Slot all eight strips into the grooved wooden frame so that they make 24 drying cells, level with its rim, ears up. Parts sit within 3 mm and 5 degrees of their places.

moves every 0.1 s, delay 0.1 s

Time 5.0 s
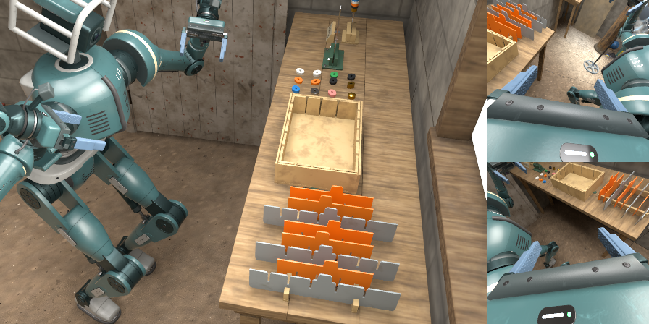C543 R413676464565558549562498421110e346708415 L469696578491540409401486504110e451742650

hold
R500498500 L500498500
R500494500e500494500 L500494500e500494500
R500489500e501490500 L500489500e500489500
R500484500e500484500 L500484500e500484500
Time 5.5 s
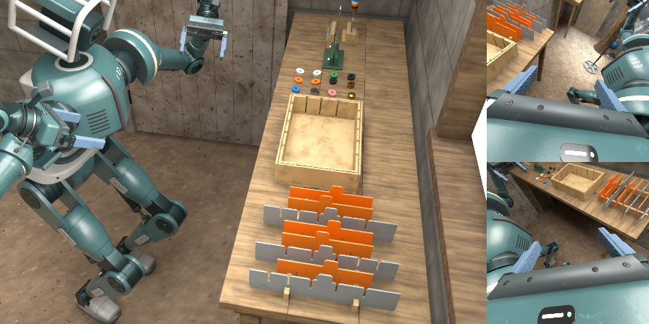C543 R413673464565558549562498421110e346706415 L469693578491540409401486504110e451739650

R500479500e498478500 L500480500e501479501
R500476500e497474501 L500476500e502476502
R500478500e498477500 L500478500e501478501
R500480500e500480500 L500481500e500481499
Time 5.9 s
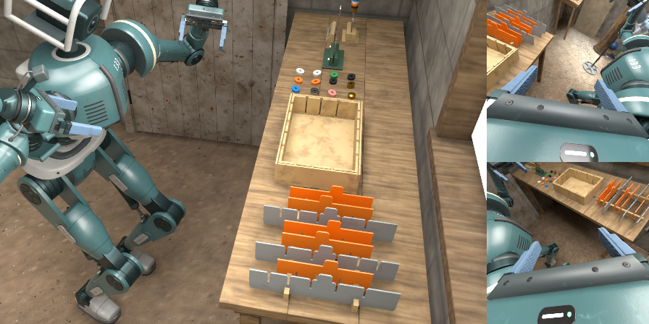C543 R413664464565558549562498421110e345696415 L469683578491540409401486504110e452730651

R501479500e500479500 L500480500e500480500
R501480500e500480500 L500480500e500480500
R500480500e499480500 L500480500e500480500
R500482500e500481500 L500481500e499482499
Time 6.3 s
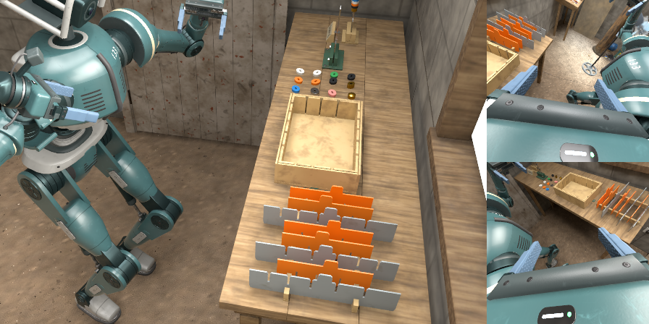C543 R413655464565558550562498421110e345687415 L469674578491540409401486504110e452721651

R500479500e500479500 L500479500e500479500
R500479500e500479500 L500480500e500480500
R500479500e499479500 L500480500e500480500
R500480500e500480500 L500480500e500480500
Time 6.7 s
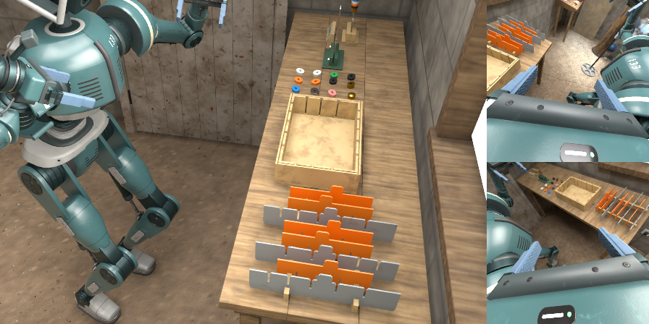C543 R413646464565558549562498421110e344677415 L469665578491540409401486504110e452712651

R500481500e501482500 L500481500e499481500
R500481500e500481500 L500480500e500481500
R500481500e500480500 L500481500e500481499
R500479500e500479500 L500480500e500480500
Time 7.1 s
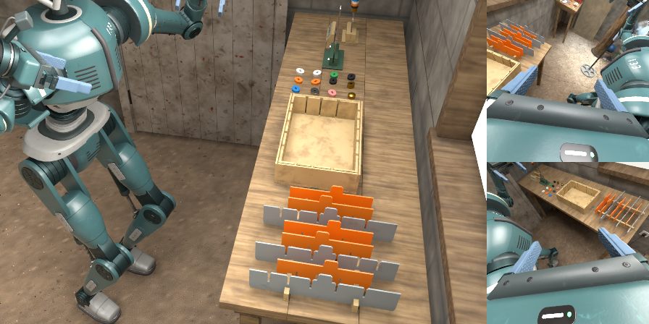C543 R413637464565558549562498421110e344669415 L469657578491540409401486504110e452703651

R500479500e500479500 L500480500e500480500
R500481500e500481500 L500481500e500481500
R500483500e501483500 L500483500e499483499
R500486500e504488499 L500486500e497486497
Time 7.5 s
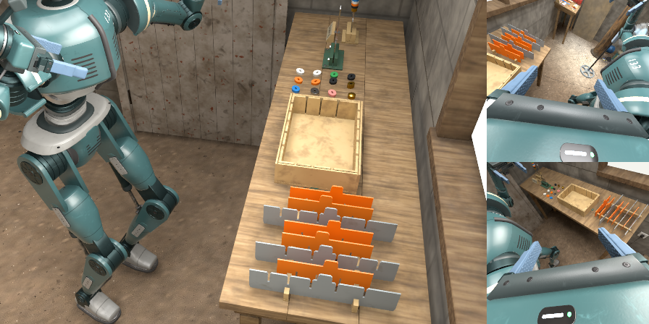C543 R413628464565558549562498421110e345661415 L469648578491540409401486504110e451695651

R500492500e504493499 L500492500e498492497
hold
L500499500
R500499500
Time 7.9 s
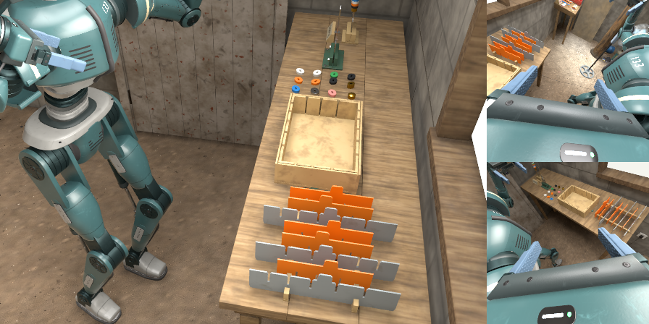C543 R413627464565558549562498421110e346659415 L469647578491540409401486504110e451693650

hold
hold
B501499500
B506496500
B514491500
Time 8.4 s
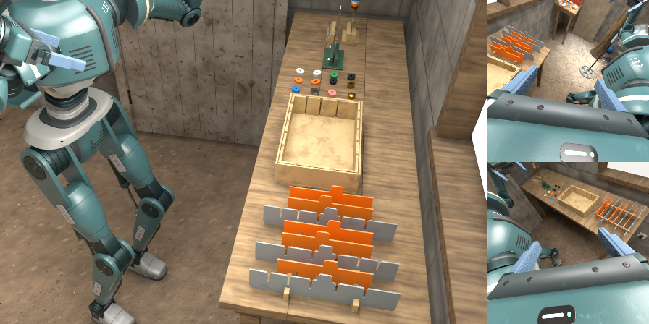C543 R414626464565558549562498421110e346659414 L469646577491540409401486504110e451693649

B523485500
B531479500
B537474499
B543470499
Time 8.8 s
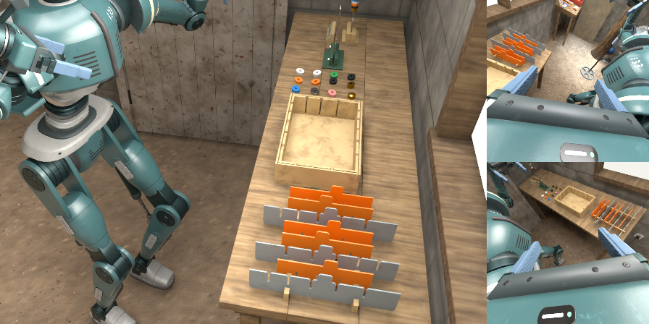C543 R420626452565558549562498421110e354659401 L476646566491540409401486504110e459693636

B548468500
B550466500
B551465499
B551465499
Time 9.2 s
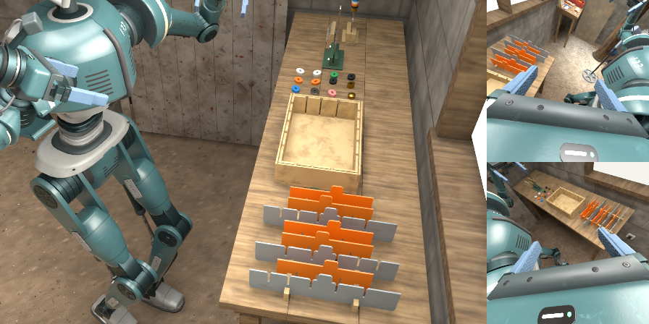C543 R433626430565558549562498421110e366659378 L489646543491540409401486504110e472693613

B550466500
B547468500
B542471500
B536476499
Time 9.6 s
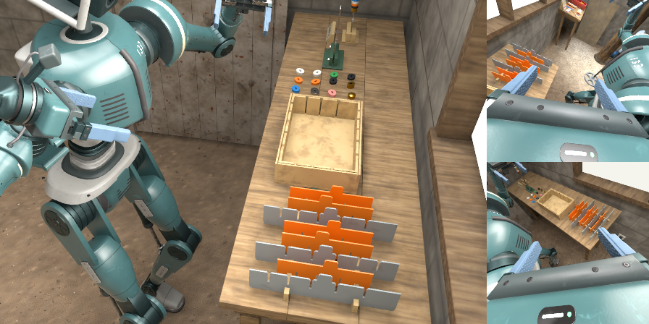C543 R446626407565558549562498421110e379659356 L502646520491540409401486504110e485693591

B529480499
B521485500
B513491500
hold
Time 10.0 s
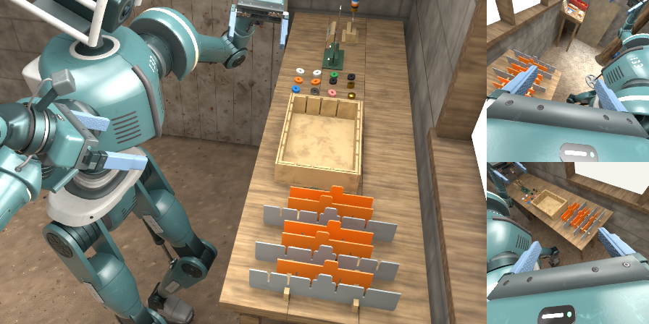C543 R453627394565558549561498421110e385659346 L509646508490540409401486504110e491693580

hold
hold
hold
hold
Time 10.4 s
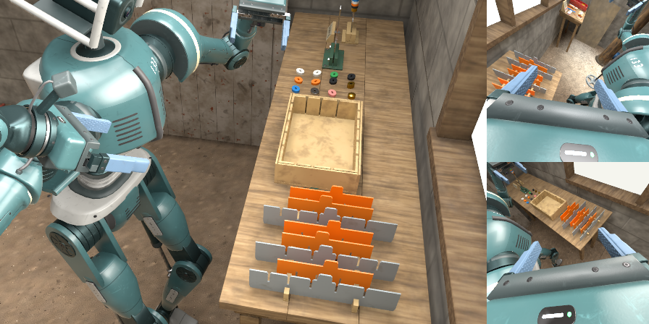C543 R453626395565558549561498421110e385659346 L509646508490540409401486504110e491693580

hold
hold
L508506493500499500490
L518514485501498500479
